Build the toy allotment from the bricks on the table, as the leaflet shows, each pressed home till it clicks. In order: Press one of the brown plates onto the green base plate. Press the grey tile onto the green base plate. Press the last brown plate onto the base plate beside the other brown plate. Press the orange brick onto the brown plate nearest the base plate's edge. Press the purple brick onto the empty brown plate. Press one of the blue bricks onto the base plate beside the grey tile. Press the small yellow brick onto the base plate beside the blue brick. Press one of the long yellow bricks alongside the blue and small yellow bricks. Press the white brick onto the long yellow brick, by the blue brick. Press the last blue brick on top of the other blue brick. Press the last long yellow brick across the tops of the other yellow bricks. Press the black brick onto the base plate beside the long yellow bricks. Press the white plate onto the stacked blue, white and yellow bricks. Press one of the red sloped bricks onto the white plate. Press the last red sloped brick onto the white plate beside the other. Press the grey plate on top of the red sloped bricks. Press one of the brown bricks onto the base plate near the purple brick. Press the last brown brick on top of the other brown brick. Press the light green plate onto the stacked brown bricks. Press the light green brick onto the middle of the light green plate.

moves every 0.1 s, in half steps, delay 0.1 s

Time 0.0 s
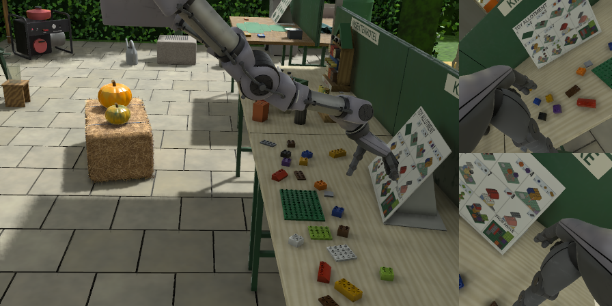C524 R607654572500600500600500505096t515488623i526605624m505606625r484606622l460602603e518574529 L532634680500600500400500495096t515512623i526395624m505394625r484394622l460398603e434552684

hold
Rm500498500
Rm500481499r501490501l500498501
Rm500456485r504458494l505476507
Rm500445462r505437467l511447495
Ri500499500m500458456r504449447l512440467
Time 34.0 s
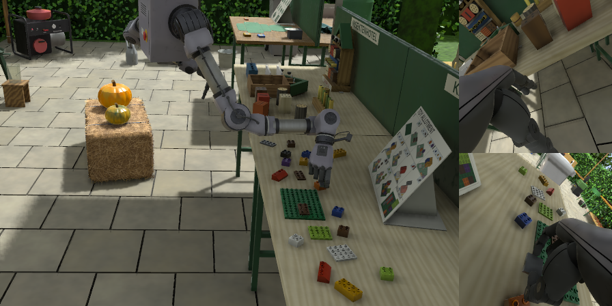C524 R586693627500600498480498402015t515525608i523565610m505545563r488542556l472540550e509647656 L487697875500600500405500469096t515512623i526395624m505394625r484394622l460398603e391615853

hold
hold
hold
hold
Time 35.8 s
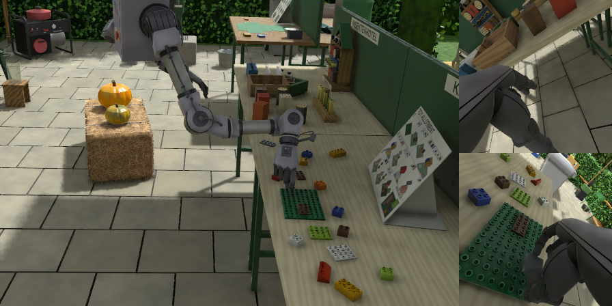C524 R557694623500600498485498401015t515525608i523565610m505545563r488542556l472540550e480648651 L462697873500600500405500469096t515512623i526395624m505394625r484394622l460398603e367615851

hold
hold
hold
hold
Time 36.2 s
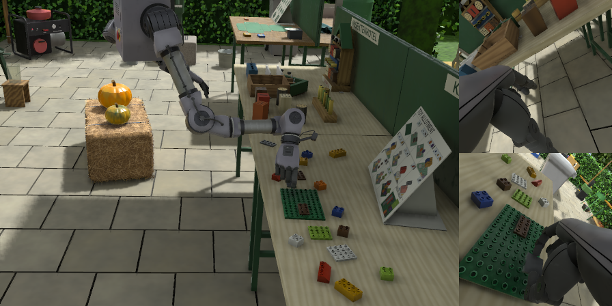C524 R559693624500600498485498401015t515525608i523565610m505545563r488542556l472540550e480648651 L463697874500600500405500469096t515512623i526395624m505394625r484394622l460398603e367615852

hold
R502506504
R500512506499502503500
R502520510
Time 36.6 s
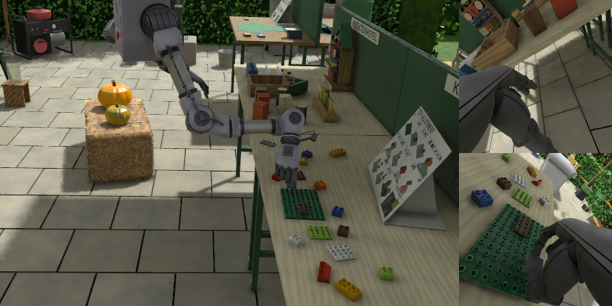C524 R559694624500600498485498401015t515525608i523565610m505545563r488542556l472540550e480648651 L463697874500600500405500469096t515512623i526395624m505394625r484394622l460398603e367615852

R504524509499502503500
R503526507
R502520504
R500514500
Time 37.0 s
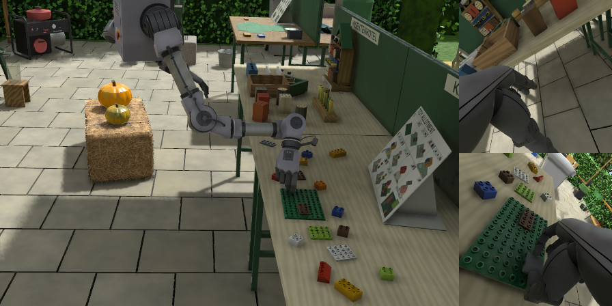C524 R559699626498600497483497401015t515525608i523565610m505545563r488542556l472540550e482649655 L463697874500600500405500469096t515512623i526395624m505394625r484394622l460398603e367615852

R500510500
R500508500
R498506501
hold
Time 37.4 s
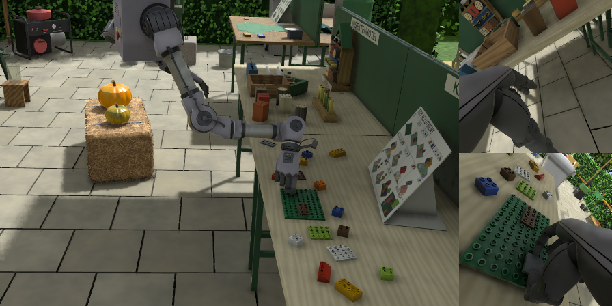C524 R559701626498600497483497401015t515525608i523565610m505545563r488542556l472540550e482649656 L463697874500600500405500469096t515512623i526395624m505394625r484394622l460398603e367615852

Rt502507497r500501500
hold
hold
hold
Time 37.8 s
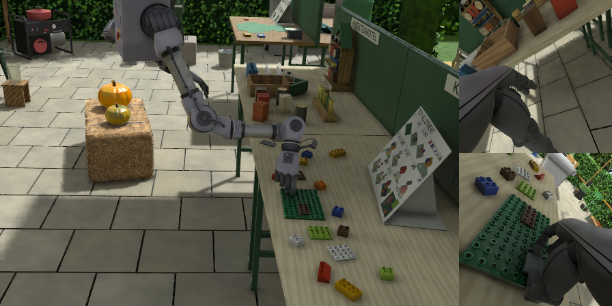C524 R559701626498600497483497401015t515525608i523566610m505545563r488543556l472540550e482649656 L463697874500600500405500469096t515512623i526395624m505394625r484394622l460398603e367615852

R498504501t502509497i499491497l500500501
R498506501t503516494i499485493m500500501r500499501l500499501
R496510502t504521491i499481489
R494514502
R494518502t504522491i498480489m500500499r500500499l500501500
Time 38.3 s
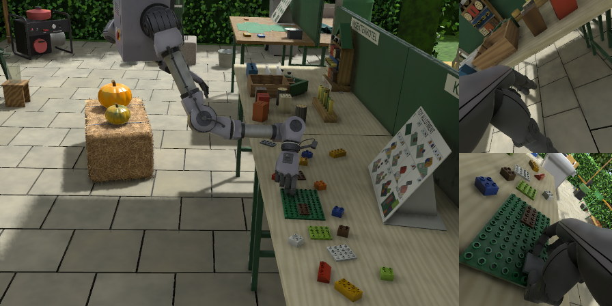C524 R559701626498600497483497401015t515525608i523566610m505545564r488543557l472540551e482649656 L463697874500600500405500469096t515512623i526395624m505394625r484394622l460398603e367615852

R493520503
R491520504
R491522504t503521492i498479488
hold
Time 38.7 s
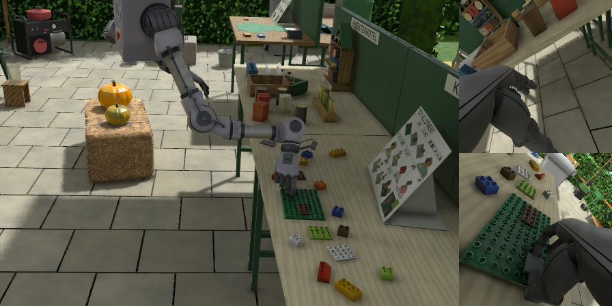C524 R559702626499600497483497401015t515526607i523566610m505545563r488542556l472540551e481650657 L464697874500600500405500469096t515512623i526395624m505394625r484394622l460398603e367615851

hold
R491522504498500501500
R489524505
R489524505498500501500
R489524505498500501500
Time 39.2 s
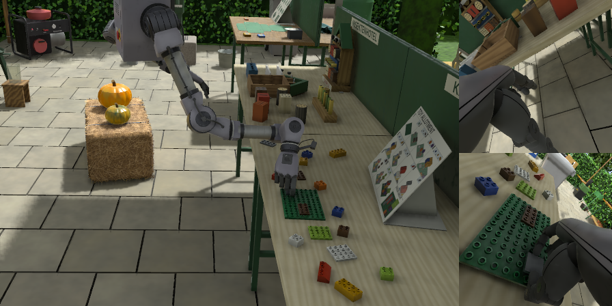C524 R559702626500600496483496402015t515526607i523566610m505545563r488542556l472541551e481650657 L464697873500600500405500469096t515512623i526395624m505394625r484394622l460398603e367615851

hold
hold
R489524505497500503500
R489524505496500502500
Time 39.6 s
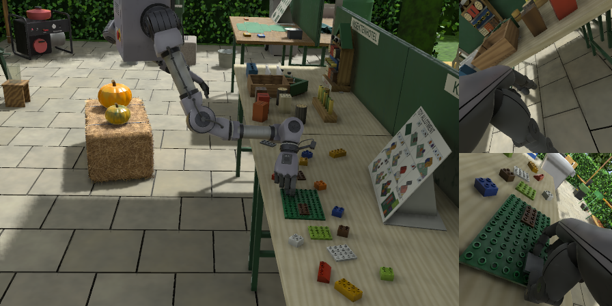C524 R559702626501600496483496402015t515526607i523566610m505545563r488542556l472541551e480650657 L464697873500600500405500469096t515512623i526395624m505394625r484394622l460398603e367615851

R489524505496500502500
R489524505496500502500
hold
hold
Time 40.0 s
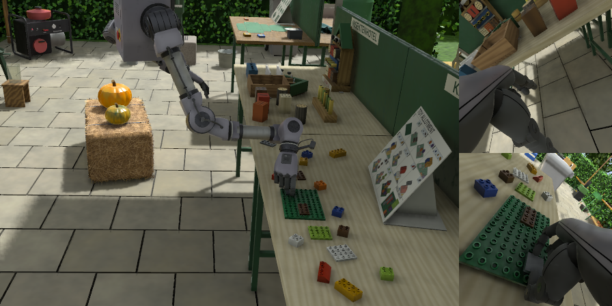C524 R559702626502600494483495402015t515526607i523566610m505545563r488542556l472541551e480651657 L464697873500600500405500469096t515512623i526395624m505394625r484394622l460398603e367615851

R489524505495500504500
R489524505493500503500
R489524505493500503500
hold
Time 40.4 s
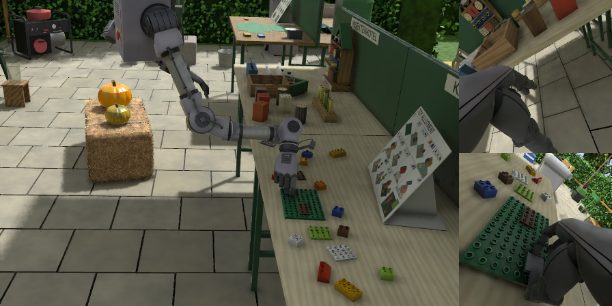C524 R559702626502600492483492402014t515526606i523567611m505545563r488542556l472541551e480651658 L464697873500600500405500469096t515512623i526395624m505394625r484394622l460398603e367615852

R488524503495500504500
hold
hold
R492516501t502515497i499482491
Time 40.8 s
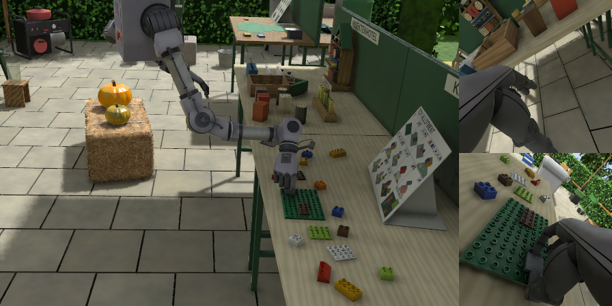C524 R559702626502599489483490402014t515527606i523567611m505545563r488542556l472541551e480651659 L464697874500600500405500469096t515512623i526395624m505394625r484394622l460398603e367615852

R496510502t501505499i500493497
R498504501t500499500i500501500
R500500500
R502498499t500498500i500501500
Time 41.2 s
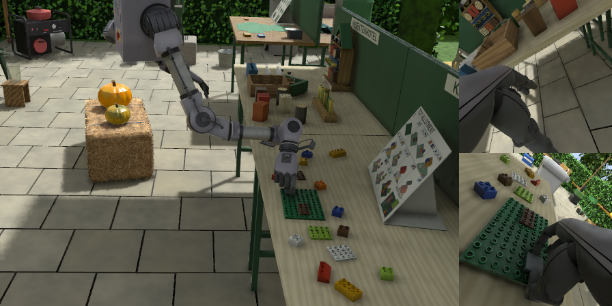C524 R559702626501599489483490402014t515527606i523567611m505545563r488542556l472541551e481651659 L463697874500600500405500469096t515512623i526395624m505394625r484394622l460398603e367615852

R502498499501500502500t500498500i500502500
R500494496510498502500t500497501i500504500m500499503r500499503l500499502
R500490494518498501500t500498502i500502499m500499506r500499505l500499504
R498492494515498500500r500499505l500499504
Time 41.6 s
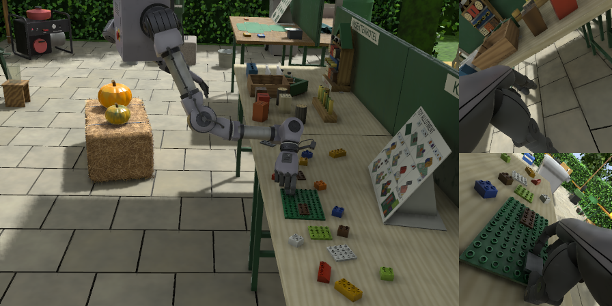C524 R559701626500600492483492402018t515524606i523569611m505544563r488542556l472540552e481650658 L463697874500600500405500469096t515512623i526395624m505394625r484394622l460398603e367615852

Rt501500502m500500506r500499506l500499504
Rm500500506r500499505l500499504
R501502502r500499504l500499503
Rm500500503l500499502
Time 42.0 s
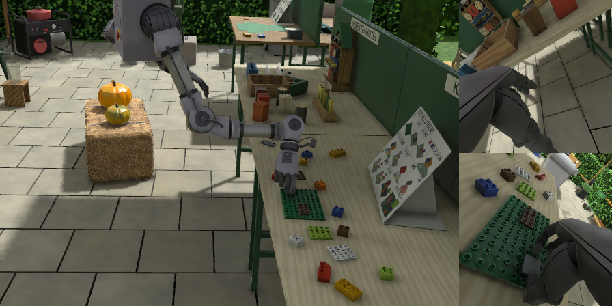C524 R559700626500600498484498401019t515523608i523570610m505544570r489541563l473539556e481649655 L463697874500600500405500469096t515512623i526395624m505394625r484394622l460398603e367615852

hold
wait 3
R501500502
hold
hold
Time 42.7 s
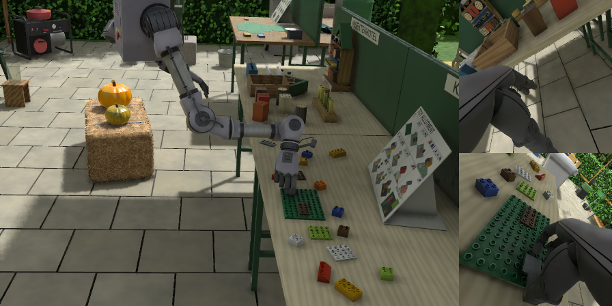C524 R559700626500600498484498401019t516523608i523570610m505544574r489540566l473538559e481649655 L463697874500600500405500469096t515512623i526395624m505394625r484394622l460398603e367615852

hold
Rt500501500i500498500
Rt500505500i500494500
Rt500508500i499491500
R499500498t500510500i499490500
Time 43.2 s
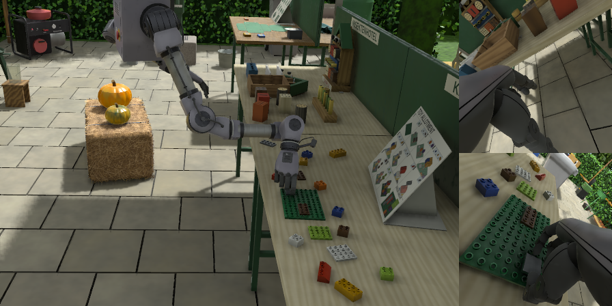C524 R559700626500600498484498401014t516526609i523566610m505544574r489540566l473538559e481649655 L463697874500600500405500469096t515512623i526395624m505394625r484394622l460398603e367615852

Rt500508500i500494500
Ri500495500
R498502501t500495499i500497498
R498506501t501502497i499490495m500500498r500500498l500500499
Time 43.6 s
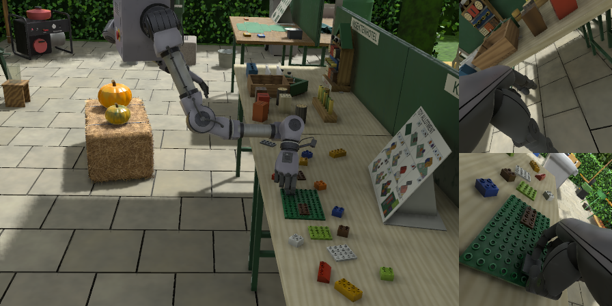C524 R559700626500600498484498401001t516535609i522559610m505544574r489540566l473538559e481649655 L463697874500600500405500469096t515512623i526395624m505394625r484394622l460398603e367615852

R498508501t500499500i500499500m500500501r500500501l500500501
R496512502t500503501m500500501r500500501l500500501
R496514502t499500501i500502501m500500501r500500501l500500501
R494516502t501506498i500495497m500500497r500500498l500500498
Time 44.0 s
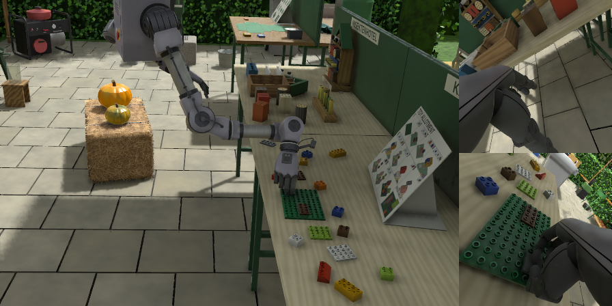C524 R559701626500600498484498401000t516534607i522555609m505543575r489540566l473538560e481650655 L463697874500600500405500469096t515512623i526395624m505394625r484394622l460398603e367615852

R493518503t500503500i500497499r500500497
R493518503t500502500m500500497r500500497l500500497
Ri500501501m500500497r500500497
Rt500499502i500502502m500500497r500500497l500500498
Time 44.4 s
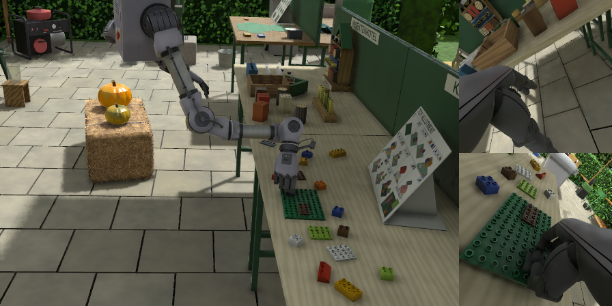C524 R559702626501600498484498401000t516538605i521551606m505544571r489540563l473538557e480650656 L464697874500600500405500469096t515512623i526395624m505394625r484394622l460398603e367615851

Rm500500497r500500497l500500498
Rm500500497r500501498l500500498
Rt499498503i500503503l500501498
R496508502m500500499
R498502501m500500501r500500501l500501500
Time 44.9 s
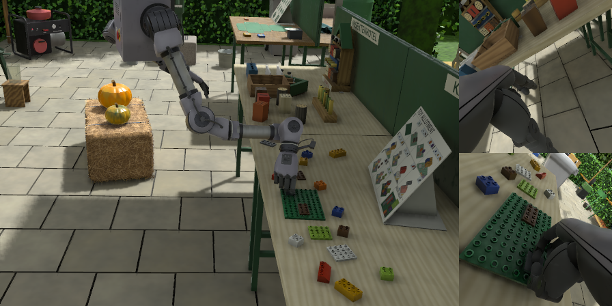C524 R559702626501600498484498401000t516538605i521551606m505544567r489541560l473538555e480650656 L464697874500600500405500469096t515512623i526395624m505394625r484394622l460398603e367615851

R500494500i500504502l500500501
R501486502i500504502m500500502r500500502
R503480501t500493503i501508503m500500503r500500502l500499502
R503478503t500485504i502517504m500500504r500499504l500499503
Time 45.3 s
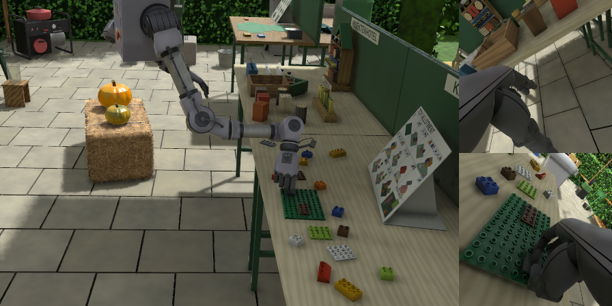C524 R559701626500600498484499401000t515536607i522555609m505544568r489541561l473539555e481650655 L463697874500600500405500469096t515512623i526395624m505394625r484394622l460398603e367615852

R507474517500498500500t500479504i502522503m500500505r500499505l500499504
R513472538500496500500t500485502i502518501m500500504
R522482564501492502500t500490500i501510500l500500502
R529492585501492502500
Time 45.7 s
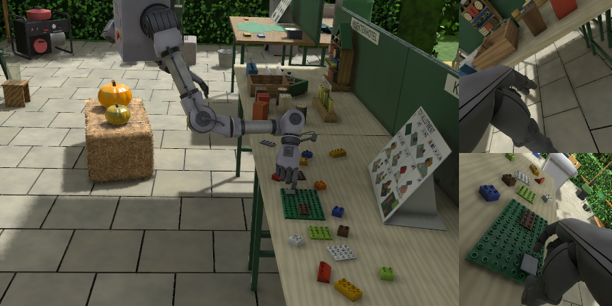C524 R560695630500600498486498401028t515517612i524576612m505543573r489540566l473538559e482650657 L463697874500600500405500469096t515512623i526395624m505394625r484394622l460398603e367615852

R533500597500490500500
R534502598500490500500
R531502591500490500500
R528500579502492499500
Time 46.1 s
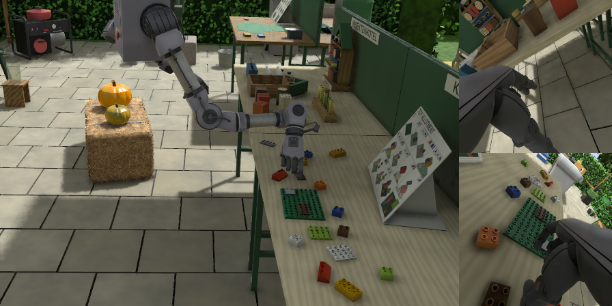C524 R567694649500600499492498400033t515513611i524580612m505543574r489540566l473538559e487651672 L463697874500600500405500469096t515512623i526395624m505394625r484394622l460398603e367615852

R523500560502494499500
R514502540
R506502519500498500500
R502502506
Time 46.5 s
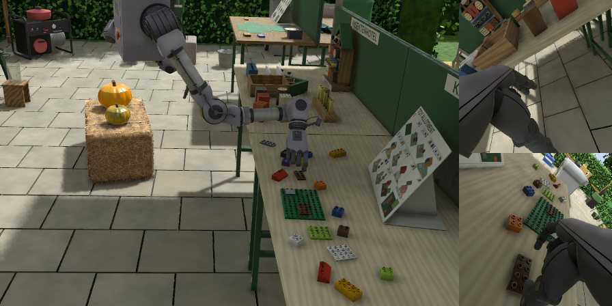C524 R572694662500600499497499400033t515513611i524580612m505543574r489540566l473538559e491649683 L463697874500600500405500469096t515512623i526395624m505394625r484394622l460398603e367615852

R500502500
hold
hold
R498506501
R497514499
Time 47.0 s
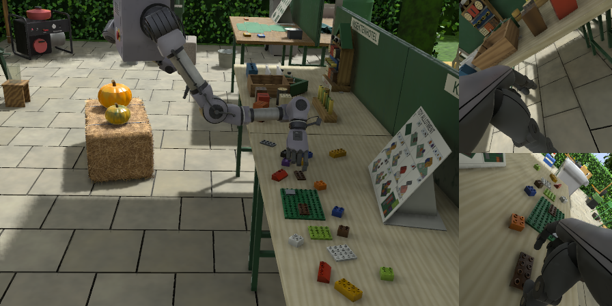C524 R572695663500600499497499400033t515513611i524580612m505543574r489540566l473538559e491649683 L463697874500600500405500469096t515512623i526395624m505394625r484394622l460398603e367615852

R497522499
R497528499
R499526498
R499522498
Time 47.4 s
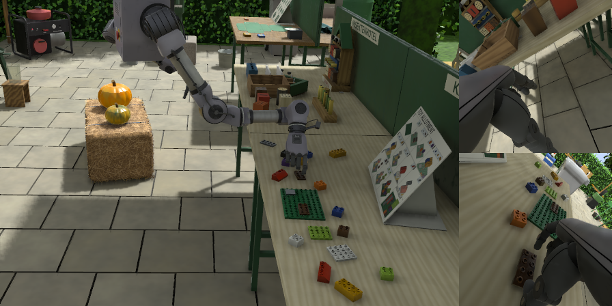C524 R572698663500600499497499400033t515513611i524580612m505543574r489540566l473538559e491649684 L463697874500600500405500469096t515512623i526395624m505394625r484394622l460398603e367615852

R500514500
R500510500t500502498i500498498
R500506500t500505497i499495497
R500506500t500505498
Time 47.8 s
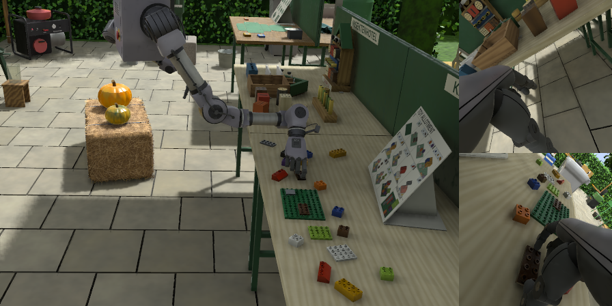C524 R571702662500600499497499400033t515513611i524580612m505543574r489540566l473538559e490649684 L463697874500600500405500469096t515512623i526395624m505394625r484394622l460398603e367615852

Rt500504499i499496499
Rt501502500i500498500r500500499
Rt501505500i500494499m500500497r500500497l500500498
Rt501509499i499491498
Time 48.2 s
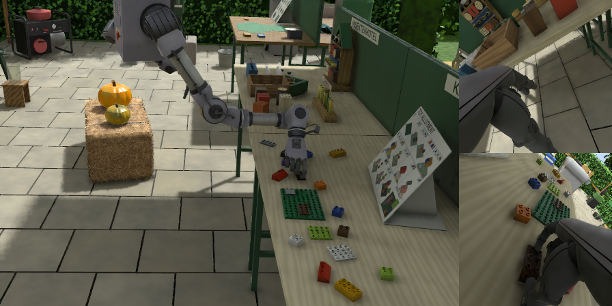C524 R572703662500600499497499400029t515516609i524577610m505543574r489540566l473538559e491649684 L463697874500600500405500469096t515512623i526395624m505394625r484394622l460398603e367615852

Rm500500497r500500497l500500497
R500498500m500500497r500500497
R500492500m500500497r500500497l500500498
R500480500m500500497r500500497l500500498
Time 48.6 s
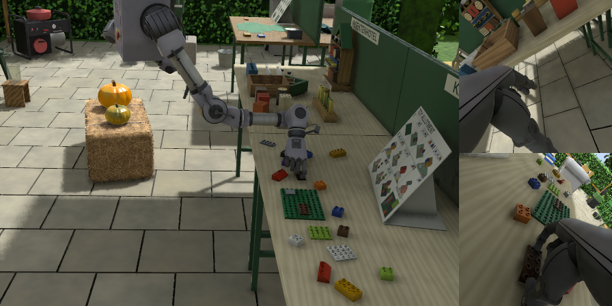C524 R572702662500600499497499400029t515516609i524577610m505544570r489540562l473538556e491649684 L463697874500600500405500469096t515512623i526395624m505394625r484394622l460398603e367615852

R498470496
R493460479m500500497r500501497l500500498
R489456457500502500500
R481468428500504500500m500500497r500501498l500501498
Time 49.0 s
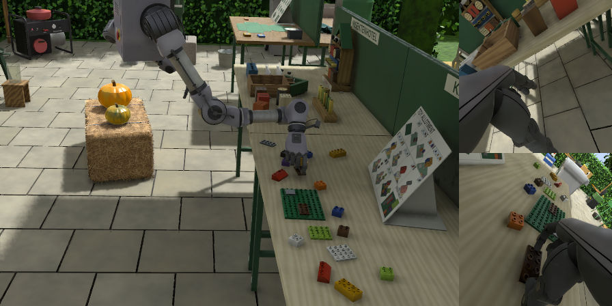C524 R571696660500600499497499400029t515516609i524577610m505544567r488541558l473538554e490650682 L463697874500600500405500469096t515512623i526395624m505394625r484394622l460398603e367615852

R476486404500506500500
R470496391500506500500m500501498r500501499l500501498
R471498389500506500500
R472500390500506500500
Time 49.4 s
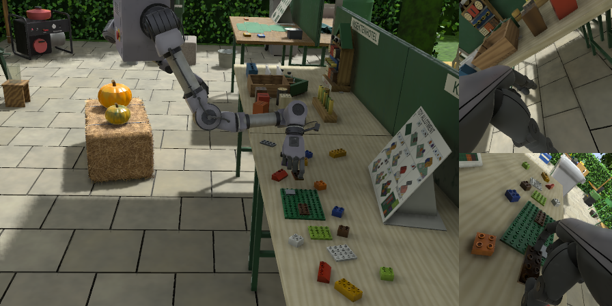C524 R566693643500600499494499400029t515516609i524577610m505544564r488541557l473539552e486650667 L463697874500600500405500469096t515512623i526395624m505394625r484394622l460398603e367615852

R472500390500508500500m500501499r500501499l500501499
R470500391500508500500
R470500389500506500500
R473500397498506501500
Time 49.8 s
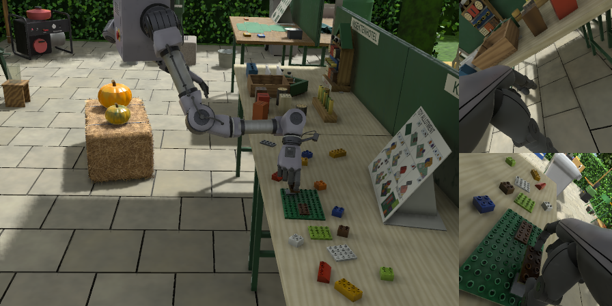C524 R560693617500600500488500401030t515516609i524577610m505545563r488543556l472540551e481647648 L463697874500600500405500469096t515512623i526395624m505394625r484394622l460398603e367615852

R476504410498506501500
R483514431500504500500
R488524455500502500500
R493524479
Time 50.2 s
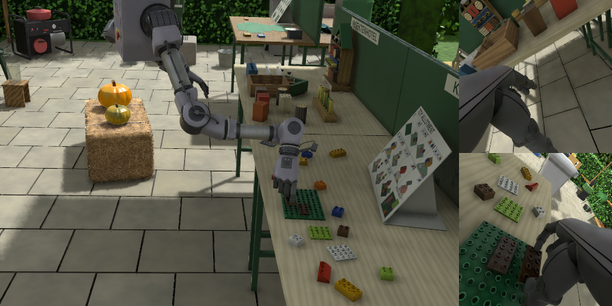C524 R555694600500600499485499401030t515516609i524577610m505545563r488543556l472540551e477641635 L463697874500600500405500469096t515512623i526395624m505394625r484394622l460398603e367615852

R498516494
R501508502
hold
hold
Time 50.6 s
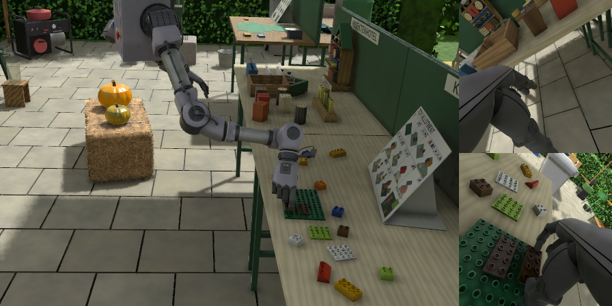C524 R555697598500600499484499401030t515516609i524577610m505545563r488543556l472540551e477641635 L463697874500600500405500469096t515512623i526395624m505394625r484394622l460398603e367615852

hold
R499502498
R499506498501502502500
R499508498
R500508500
R500506500
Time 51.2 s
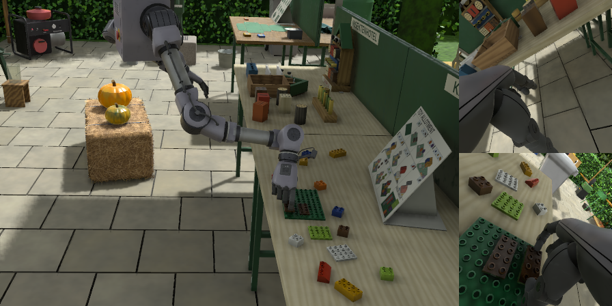C524 R554698598499600499484499401030t515516609i524577610m505545563r488543556l472540551e478641636 L463697874500600500405500469096t515512623i526395624m505394625r484394622l460398603e367615852

R500506500498502501500
R500506500
R499506503500500500500t503509498
hold
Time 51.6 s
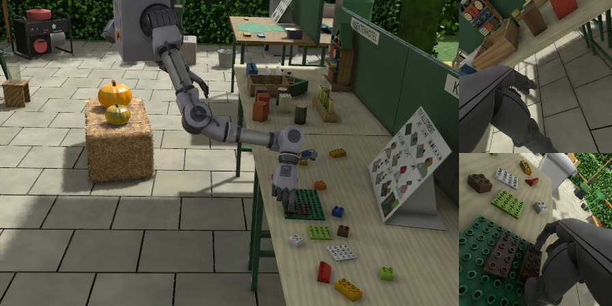C524 R554700598499600499483498402030t514516609i524577610m505545563r488543556l472540551e478642637 L463697874500600500405500469096t515512623i526395624m505394625r484394622l460398603e367615852

hold
hold
R498504501t502511498i499489496
R499508503t503517496i499483493m500499501r500500501l500500501
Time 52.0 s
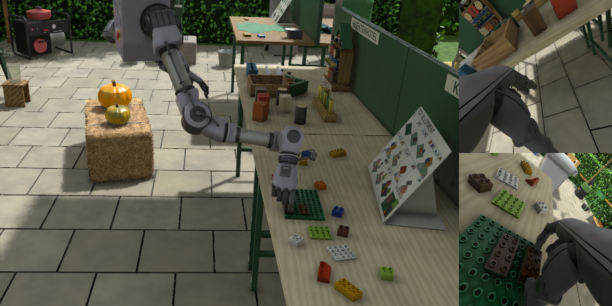C524 R554700598499600499483499401030t515516609i524577610m505545563r488543556l472540551e478642637 L463697874500600500405500469096t515512623i526395624m505394625r484394622l460398603e367615852

R495514504t503519496i499482493
R493520505502500499500
R492528508504500500500m500500499r500500499l500501500
R489534509
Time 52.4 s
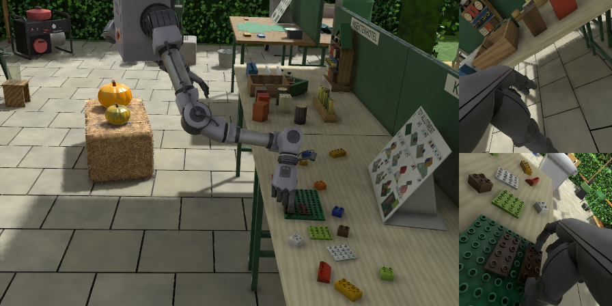C524 R554700598500600499483499401030t515516609i524577610m505544564r488543557l472540552e478642637 L464697873500600500405500469096t515512623i526395624m505394625r484394622l460398603e367615851

R489532509
R487534510t502519496l500500499
hold
hold
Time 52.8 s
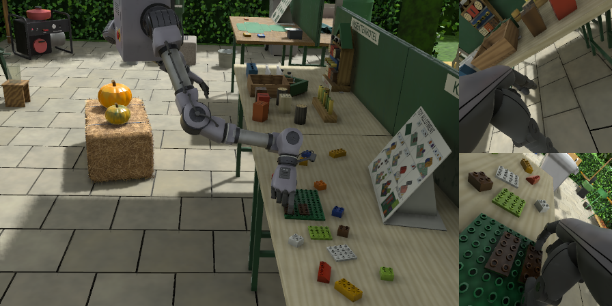C524 R554701598501600500483500401030t515516608i524577609m505545563r488543555l472541551e477642637 L464697873500600500405500469096t515512623i526395624m505394625r484394622l460398603e367615851

hold
R490524508
R493518505t501514498i499486496
R495510504t500505499i499495499
R498504501t500499500i500500501
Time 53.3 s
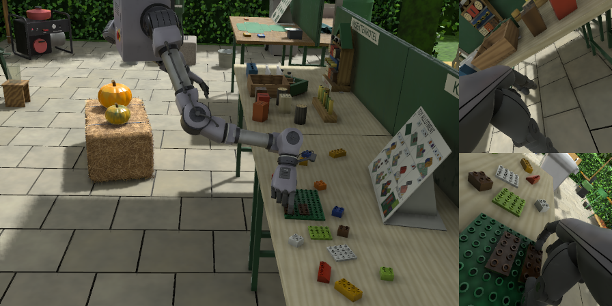C524 R554701598500600500483500402029t515516608i524577609m505545563r488543555l472540550e477642637 L464697873500600500405500469096t515512623i526395624m505394625r484394622l460398603e367615851

R500502500i500501502
R500500500t500498500i500501503
Ri500502504
R500500500t500496502i500505506
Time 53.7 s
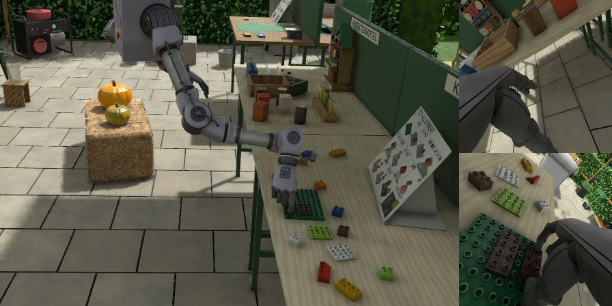C524 R554701598499600500483500401030t515516608i524577610m505545563r488543555l472540550e478642637 L463697874500600500405500469096t515512623i526395624m505394625r484394622l460398603e367615852

R501494502t500493506i500508509m500499503r500499503l500499503
R499488503t501492506i501510509m500499507r500499505l501498505
R499476503t501494505i501511507m500499509r500499505l501498506
R497466499t500499502i500505502r500499506l500498505
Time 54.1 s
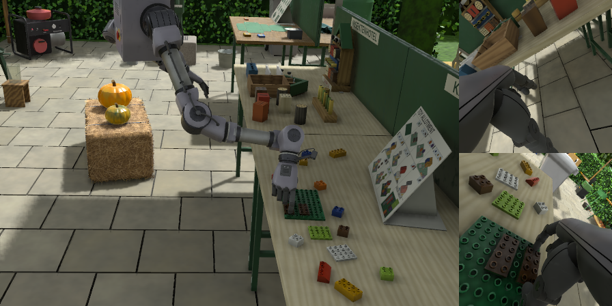C524 R554699598499600500483500401040t516509614i524584619m505543567r488542559l473539554e478641636 L463697874500600500405500469096t515512623i526395624m505394625r484394622l460398603e367615852

R501464497t500502501i500497498m500500505r500499505l500499504
R502474499i500495496r500499504
Rr500499503
R498496501
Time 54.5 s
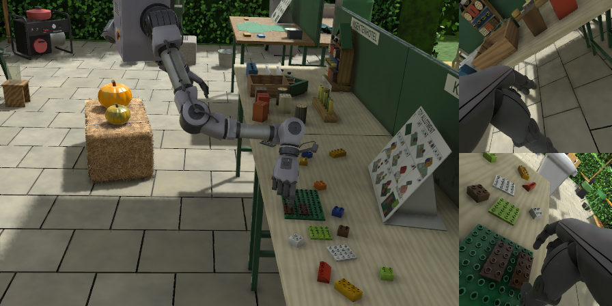C524 R554692598499600500483500401038t516510616i524583617m505543574r489540565l473537559e477639633 L463697874500600500405500469096t515512623i526395624m505394625r484394622l460398603e367615852

hold
R500500500
hold
Rt499498501i500503503m500500504
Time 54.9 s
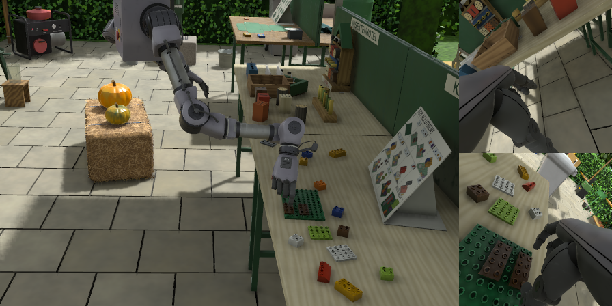C524 R554692598499600500483500401037t516511616i524583616m505543574r489540566l473537559e477639632 L463697874500600500405500469096t515512623i526395624m505394625r484394622l460398603e367615852

Rt499492506i501510508m500502521
Rt499484508i501518508m500522542
Rt500481506i502518504m500555545
Rm500554529
